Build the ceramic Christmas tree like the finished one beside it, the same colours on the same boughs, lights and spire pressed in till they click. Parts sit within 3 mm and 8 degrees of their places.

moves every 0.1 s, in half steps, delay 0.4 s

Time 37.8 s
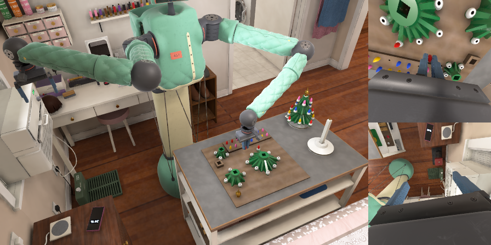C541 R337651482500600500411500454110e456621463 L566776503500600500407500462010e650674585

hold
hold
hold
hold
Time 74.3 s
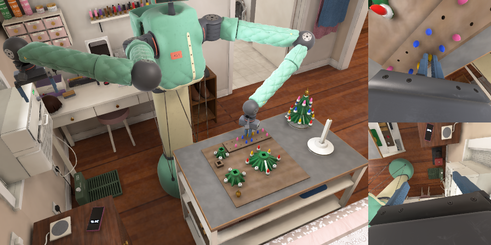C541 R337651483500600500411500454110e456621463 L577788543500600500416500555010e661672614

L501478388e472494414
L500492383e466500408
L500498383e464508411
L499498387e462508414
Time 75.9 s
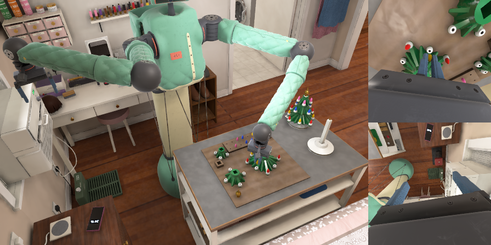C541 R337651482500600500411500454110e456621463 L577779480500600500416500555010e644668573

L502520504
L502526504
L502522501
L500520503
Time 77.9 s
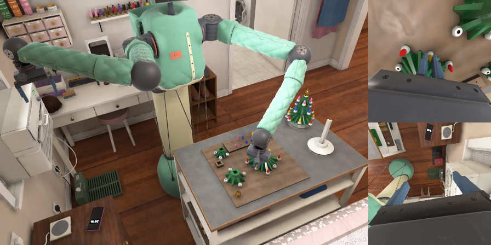C541 R337651482500600500411500454110e456621463 L577788480500600500417500555011e642673571

L500450510500498500500
L504438535500486500500e517472520
L509440569500476500500e531468543
L514458595500470500500e541478565
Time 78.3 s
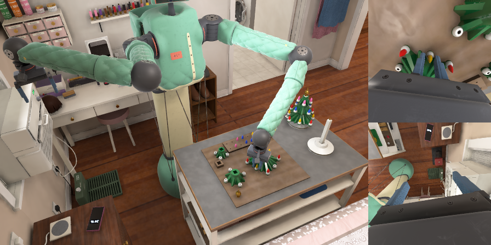C541 R337651482500600500411500454110e455621463 L577788480500600500417500555024e642673572

L513484610502470501500e539498571
L515500618502468501500e537506575
L514506615500470500500e534510578
L514508615500470500500e532512581
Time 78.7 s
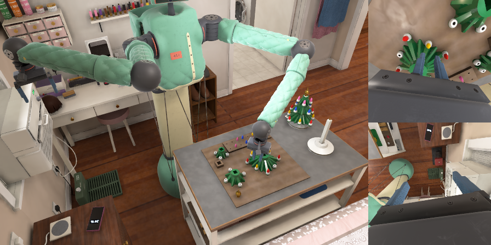C541 R337651482500600500411500454110e456621463 L578777486500600500412500547024e647667578

L515510618500468500500e530510584
L513510617502468501500
L512510611502470501500
L512514604502474501500
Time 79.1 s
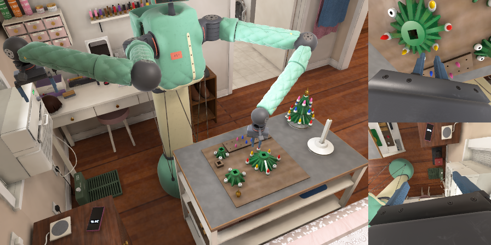C541 R337651483500600500411500454110e455621463 L581776509500600499404500527024e656666595

L511516586500478500500e512512564
L507520560500486500500e505508536
L504518535500492500500e499512514
L499510514
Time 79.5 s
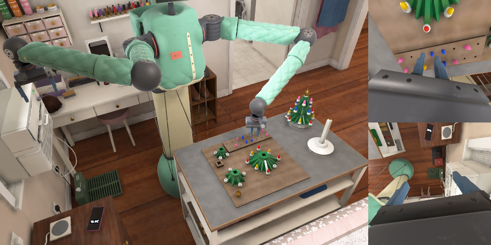C541 R337651483500600500411500454110e455621463 L584778532500600500400500505024e662668615

hold
hold
hold
hold
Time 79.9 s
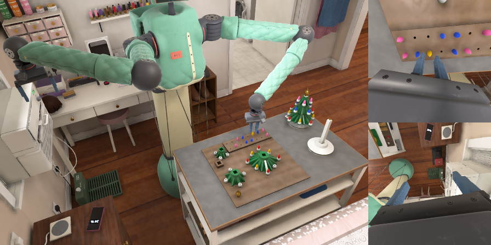C541 R337650483500600500411500454110e456621463 L586782546500600499400500494024e664670626

hold
hold
hold
L497498500
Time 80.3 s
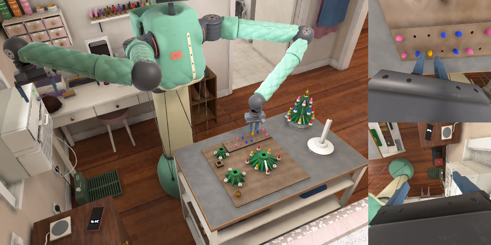C541 R337651482500600500411500454110e456621463 L586783546499600500400499494024e664670627

hold
hold
hold
L499512502
L499524502
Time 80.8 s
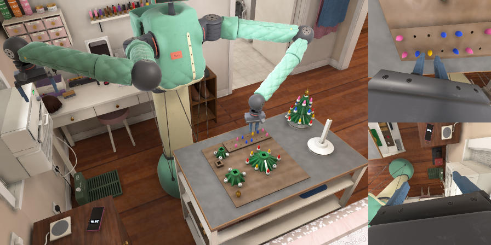C541 R337651483500600500411500454110e456621463 L585783546499600500400499494024e664670627

L499530502
L500526500
L500518500
L499508502
L498502503
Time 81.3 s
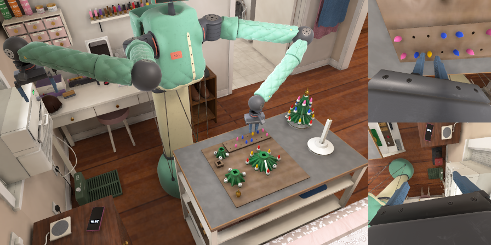C541 R337651483500600500411500454110e456621463 L585785546499600500400499494024e664672626

hold
L499498502501500498476
hold
hold
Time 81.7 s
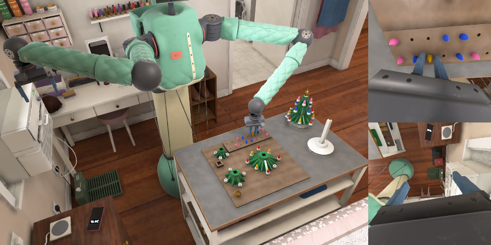C541 R337651483500600500411500454110e456621463 L585790546499600500400499494024e663674625

hold
hold
hold
L500488503
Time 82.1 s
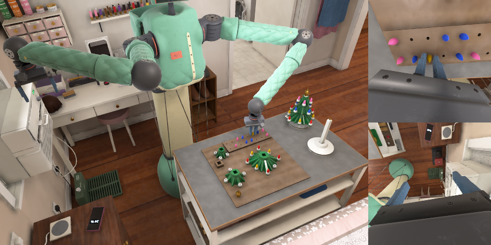C541 R337651483500600500411500454110e456621463 L585790546500600500400500494012e663674624

L499472502
L499450494500496500500e506472499
L504428481500486500500e504466495
L511424456500478500500e502468484
L517440430500474500500e496478462
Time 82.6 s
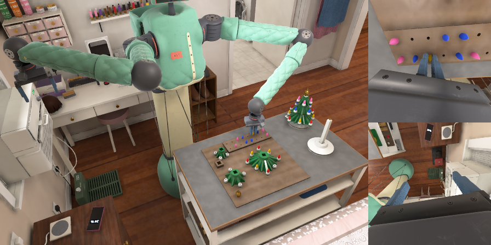C541 R337651483500600500411500454110e456621463 L585788546500600500400500494010e663674625

L522462409500474500500e488490439
L526480397500474500500e485496429
L526494397500474500500e482506427
L526496395498472499500e479510424
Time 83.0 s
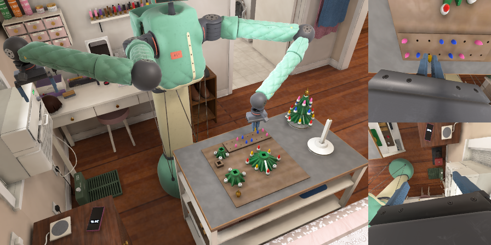C541 R337651483500600500411500454110e456621463 L587775540500600500401500483010e664668625

L525498399498472499500e478508426
L525496399498474499500e475512427
L527500400498474499500e472512424
L525504399497474500500e469518425
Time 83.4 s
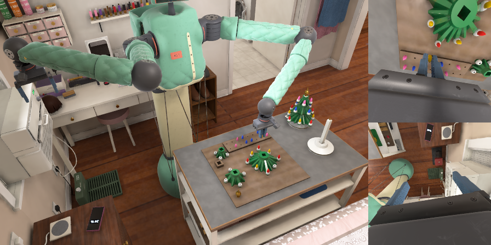C541 R337651482500600500411500454110e456621463 L593772518500600501407500464010e662666613

L526510405497474500500e466522425
L522522419500476500500e468528436
L516528445500484500500e471530446
L507528473498492499500
